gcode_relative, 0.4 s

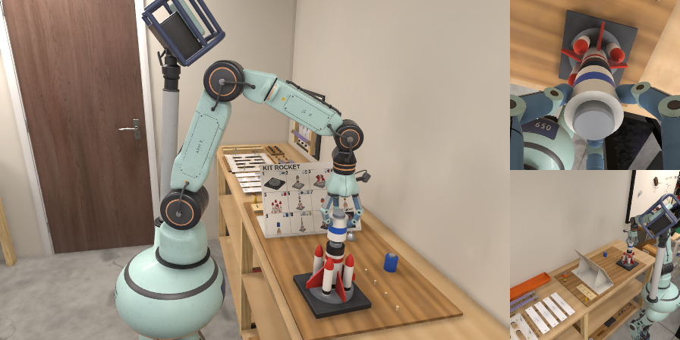R 414 -135 1134, 2 1 -100, -25 -97 -1, 46, tips 0 -32 146, 26 15 146, -26 15 145. Base. Camera -32 -922 1595, 23 91 -34, 97 -23 2

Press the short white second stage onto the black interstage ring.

G91 G1 X-0.8 Y-0.1 Z-2.7 A0.0 B0.0 C0.0 S31.3
